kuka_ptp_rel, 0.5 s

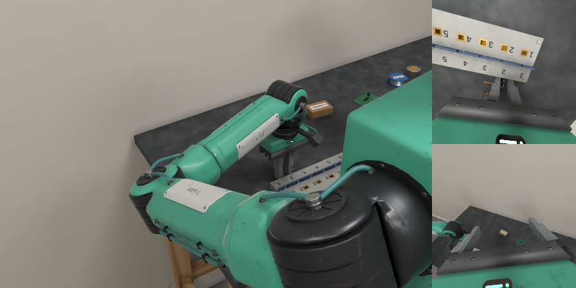R joints 31 69 29 134 -98 95 14, 441 -419 1337, 87 17 -47, 29 -93 21, 110. L joints 64 4 -81 87 -117 95 -105, 514 -105 874, -1 1 -100, 8 100 1, 16. Torso joints 675. Camera -109 493 1601, 67 -44 -59, -58 -81 -6

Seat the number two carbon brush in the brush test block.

L: PTP_REL {A1 0.02, A2 -0.12, A3 -0.05, A4 -0.18, A5 0.05, A6 0.03, A7 -0.04}
L: GRIP(8.1)
